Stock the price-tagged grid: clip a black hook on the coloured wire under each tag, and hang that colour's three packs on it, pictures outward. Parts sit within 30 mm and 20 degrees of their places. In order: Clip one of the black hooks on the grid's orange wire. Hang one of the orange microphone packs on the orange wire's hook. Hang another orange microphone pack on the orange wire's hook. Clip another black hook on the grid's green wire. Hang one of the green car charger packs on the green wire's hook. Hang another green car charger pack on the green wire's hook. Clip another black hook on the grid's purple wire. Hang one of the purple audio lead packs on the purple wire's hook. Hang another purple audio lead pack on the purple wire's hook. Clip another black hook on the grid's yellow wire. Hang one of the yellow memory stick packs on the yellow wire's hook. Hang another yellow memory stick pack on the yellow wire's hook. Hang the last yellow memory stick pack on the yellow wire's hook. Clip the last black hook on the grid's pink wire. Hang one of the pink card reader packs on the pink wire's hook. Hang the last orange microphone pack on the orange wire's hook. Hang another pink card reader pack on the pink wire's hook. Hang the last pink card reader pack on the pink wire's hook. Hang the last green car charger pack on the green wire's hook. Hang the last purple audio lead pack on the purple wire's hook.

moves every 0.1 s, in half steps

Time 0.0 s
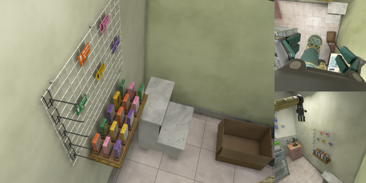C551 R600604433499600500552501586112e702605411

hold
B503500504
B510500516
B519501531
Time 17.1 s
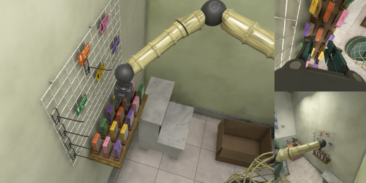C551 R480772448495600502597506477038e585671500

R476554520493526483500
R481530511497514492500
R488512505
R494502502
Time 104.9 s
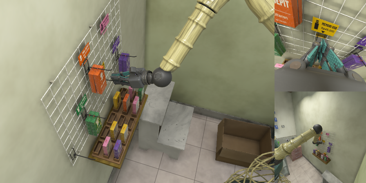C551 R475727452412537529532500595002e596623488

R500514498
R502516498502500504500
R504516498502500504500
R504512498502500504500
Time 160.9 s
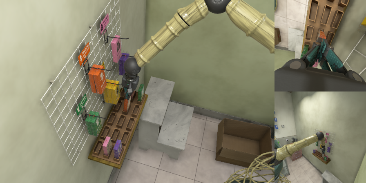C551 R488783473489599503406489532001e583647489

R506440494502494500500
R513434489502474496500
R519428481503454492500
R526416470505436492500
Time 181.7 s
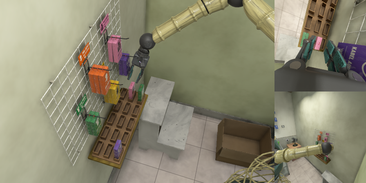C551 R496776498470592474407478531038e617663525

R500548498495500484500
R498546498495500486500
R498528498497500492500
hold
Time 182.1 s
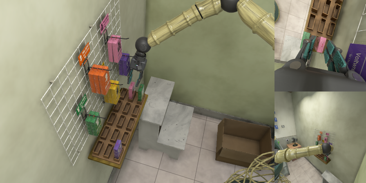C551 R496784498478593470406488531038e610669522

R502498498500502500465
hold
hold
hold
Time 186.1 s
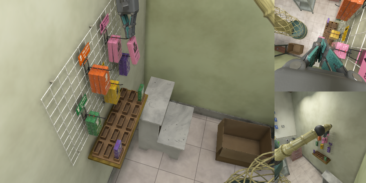C551 R493678474508592461407521531000e608624501

R484500505
R486506505502498502500
R484508505504500506500
R478508504507500517500
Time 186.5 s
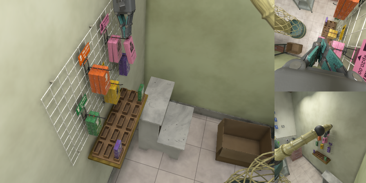C551 R488679475506592462407519531000e605625499

R473506506508500525500
R477502506508500525500
R486500505507500519500
R492500501503500510500
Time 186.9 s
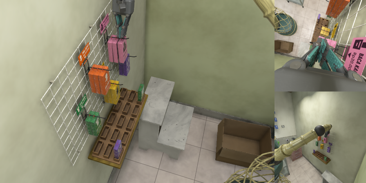C551 R483680477491594467405502531000e608624501

hold
hold
hold
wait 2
R500498498500500500510
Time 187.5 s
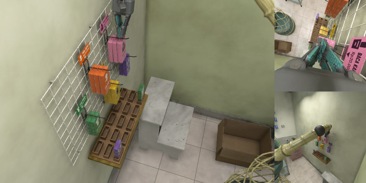C551 R483680477490594467405500531000e609624502

R500500498500500500508
hold
hold
R502494498
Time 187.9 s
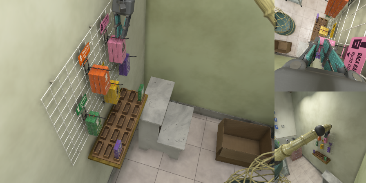C551 R483680477490594467405500531014e609624502

R502486498
R500478498
R502474498
R515478493
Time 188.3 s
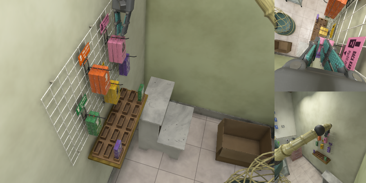C551 R483676477490594467405500531014e609623501

R537486487
R566500481504500498500
R590510475508500497500
R600528474510500497500
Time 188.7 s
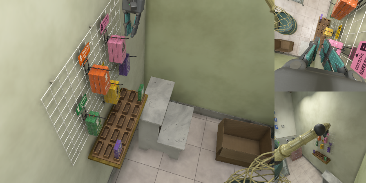C551 R496676473491595470405500531014e621619507

R598550478512500495500
R585570489512500495500
R566588499512500495500
R550602508513500493500e516520521
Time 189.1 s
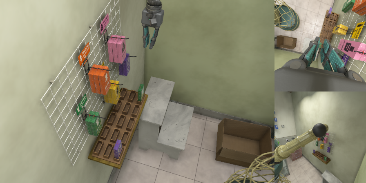C551 R514688470492597478405499532014e634618514

R533610513513500493500
R519612516512500495524
R509612519512500495500
R502612522512500495500
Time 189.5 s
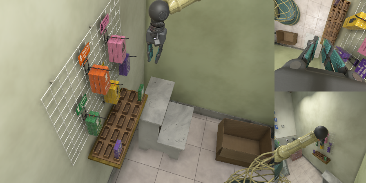C551 R520716474497599489405501532032e631623516

R496610526512500497500
R490610527512500497500
R486608527512500497500
R480608529512500497500
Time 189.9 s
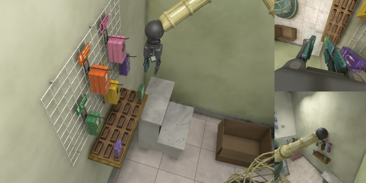C551 R518741480500600498405501532038e620628513

R476606530512500497500
R474604530512500497500
R470602530514500497500
R468590528512500499500
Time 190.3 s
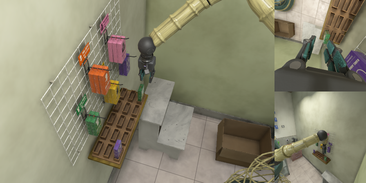C551 R513765488504600508405501532038e605637507

R468570524510500499500
R473548518
R479524508
R488508503502500502500
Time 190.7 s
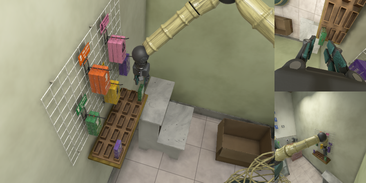C551 R507777492505599512405501532038e596645503

R494498502
hold
R500498498
hold
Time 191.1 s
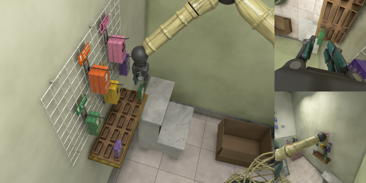C551 R506777492504599513405500532038e596645503

R500512498500500500488
R500536500
R498546500
R498534500
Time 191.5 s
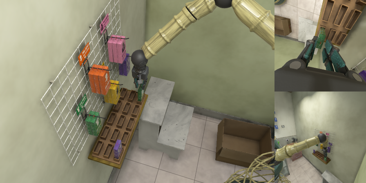C551 R506784492505599513405500532026e593649502

R500516500502498500474
hold
R500498498500500500500
hold
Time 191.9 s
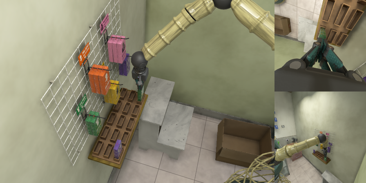C551 R506786492505599513405500531000e592650501

R500492500
R502478500
R502460498
R502446496
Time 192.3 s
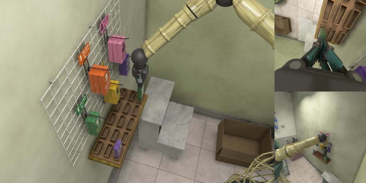C551 R506782493504599513405500531000e594647502

R505444484
R511450465502500498500
R509452440502500496500
R501448414502500494500
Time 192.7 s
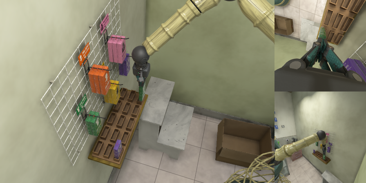C551 R507769483506599514405501531000e596639500

R494444397502500494500
R488446393502500494500
R482448394502500494500
R478452396502500496500
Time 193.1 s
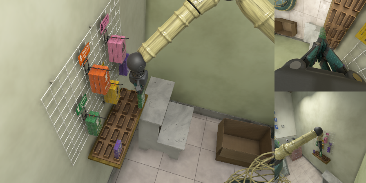C551 R504757460510598516405504531000e590631487

R476454394502500496500
R476454394502500496500
R472454396502500496500
R470454395502500496500
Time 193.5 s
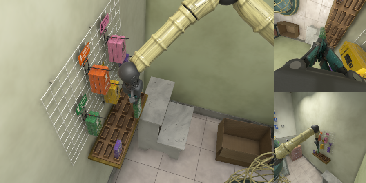C551 R498746436512597519405506531000e583626472

R468456395502500494500
R466458397502500494500
R464458397502500496500
R460456399502500496500
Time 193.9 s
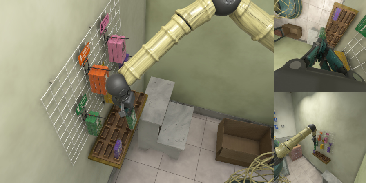C551 R490737414516596521406509532000e575625454

R455458406502500496500
R452464418502498498500
R450474442502498498500
R450484472500500496500
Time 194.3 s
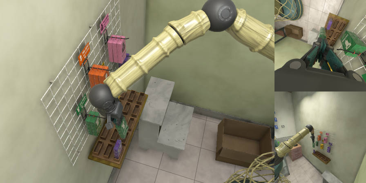C551 R479730398519596523406512531000e568629437

R458492493498500496500
R470496504498500496500
R484498505
R496498504
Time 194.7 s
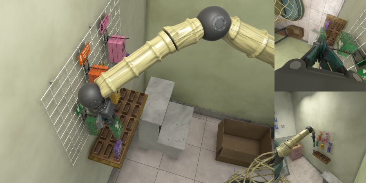C551 R473729398522595522406515531000e564636433

hold
hold
R500500500
hold
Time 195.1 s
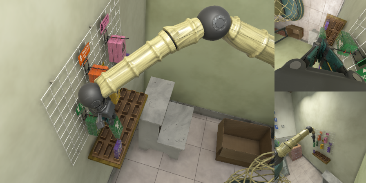C551 R473729399522595522406514531000e564635433

hold
R492498503
R481498507
R477500508
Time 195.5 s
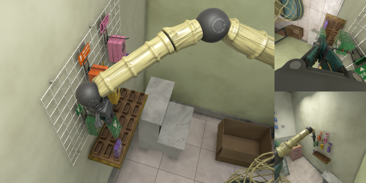C551 R471729399522595522406514531000e563637432

R477498508502500500500
R481498507
R484500505
R484504505502498504500
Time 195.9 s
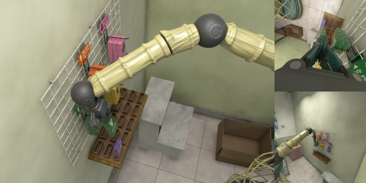C551 R466729401522595522406514531000e561641430

R482508505502500506500
R477510506503500510500
R473508508505500514500
R473506508505500516500
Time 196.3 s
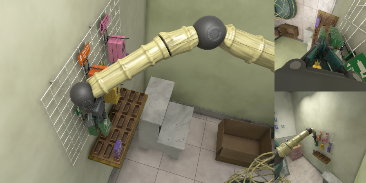C551 R461731403513596525405505532000e561642429

R479502506505500512500
R490500503502500506500
R496500502
hold
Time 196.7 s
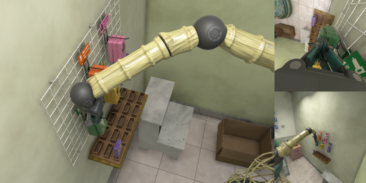C551 R458731404509596526405501532000e561642429

hold
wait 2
R502500498500500500510
R502500500500500500508
R500498500
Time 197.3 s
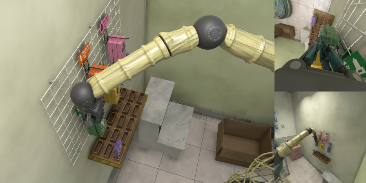C551 R458731404509596526405501531014e561642429

hold
R500496498
R500488500
R502480500
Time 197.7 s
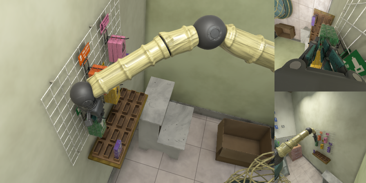C551 R458730404509596526405501531014e561641429

R502474498
R514476495
R535482489
R556490482496500502500
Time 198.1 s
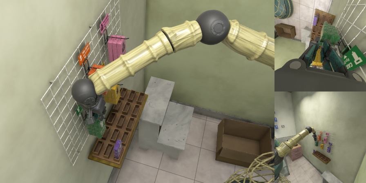C551 R461726403509596526405500532014e564636430

R572492478490500503500
R576512480486500505500
R568546483484500505500
R553580488482500505524
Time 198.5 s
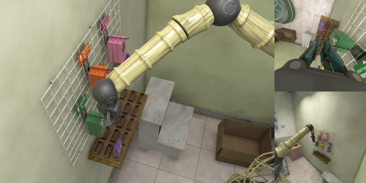C551 R478730398505598517405499531014e571626442

R535598495480500504500
R520608502480500504500
R510612505479500506500
R497612508479500506500
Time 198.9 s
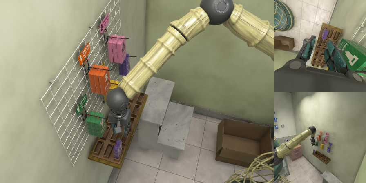C551 R483750398501600505405500531038e569635453

R487606509479500506500
R479592510481502507500
R473574512486500505500
R473548510490500503500
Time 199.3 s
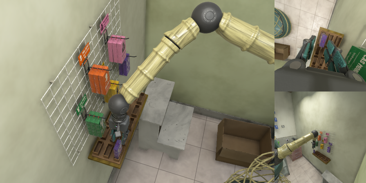C551 R479773400497599490405500531038e566650460

R479528506
R486510505
R494502502500500502500
hold
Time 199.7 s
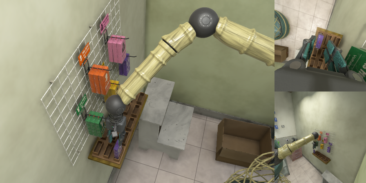C551 R475777401496599487405500532038e565655461

hold
hold
R500526500500500500488
R500550500
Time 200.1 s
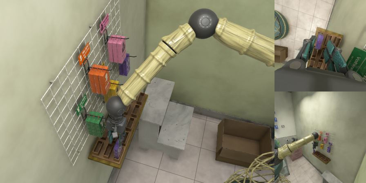C551 R475779401496599487405500532037e564656461

R500548500
R500526498500500500474
R502510498
R502500498
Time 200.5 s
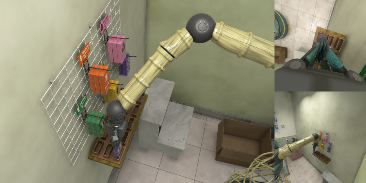C551 R476786402496599487405501532000e563661460

hold
R500498500
R500486500
R500470500
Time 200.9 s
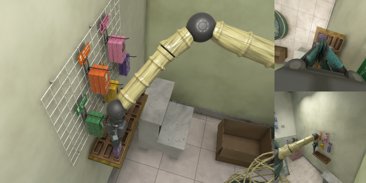C551 R476784402496599487405500532000e563660460

R500452498
R504444502
R512442521
R525446540498500498500
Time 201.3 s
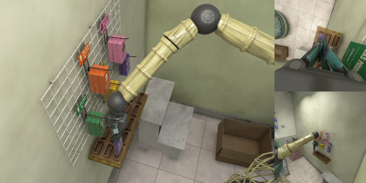C551 R477772404496599487405500532000e566653463

R539444563496500496500
R550444580498500494500
R555446589498500494500
R555448591498498494500
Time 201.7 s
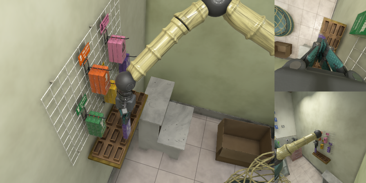C551 R488760422499599485405504532000e577644479

R553450592499498492500
R551452592499500492500
R551454596
R551454598500500494500
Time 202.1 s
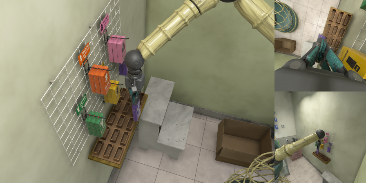C551 R498751440502599484405507531000e593638496

R551454596498500494500
R547454598498500494500
R542454602498500494500
R538456603501500492500
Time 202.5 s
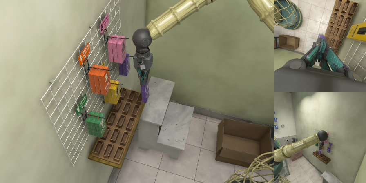C551 R510740465506598482406512531000e609636510

R532458605501500492500
R522458604500500494500
R502462600500500494500
R483468591500500494500
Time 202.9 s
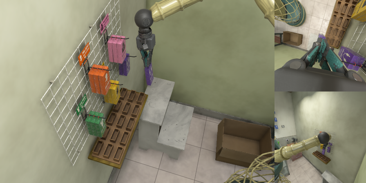C551 R513732485510598482406516531000e619637517

R465478565498498494500
R455488539498498494500
R462496519500500494500
R477496508
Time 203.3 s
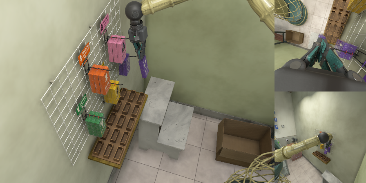C551 R505729496515597480407521530000e612640514

R490496501
hold
hold
R490500499
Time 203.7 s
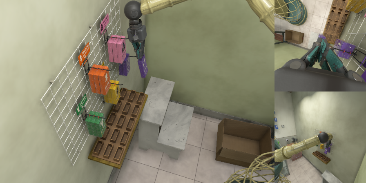C551 R504729496515597480407520531000e611640513

R482500501
R478500502
R478500502500500500500
R482500505
